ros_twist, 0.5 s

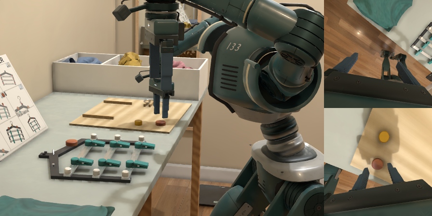R 200 -481 53, 0 0 -100, 29 -96 1, 53. L 371 330 346, 0 0 -100, 0 -100 0, 110. Base. Camera 585 1377 556, -20 -95 -25, -98 20 2

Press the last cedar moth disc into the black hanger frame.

right_twist: {linear: {x: 0.000, y: 0.001, z: -0.034}, angular: {x: 0.00, y: 0.00, z: -0.02}}
right_gripper: {position: 0.053}
left_twist: {linear: {x: 0.000, y: 0.000, z: 0.000}, angular: {x: 0.00, y: 0.00, z: 0.00}}
left_gripper: {position: 0.110}
cmd_vel: {linear: {x: 0.000, y: 0.000}, angular: {z: 0.000}}
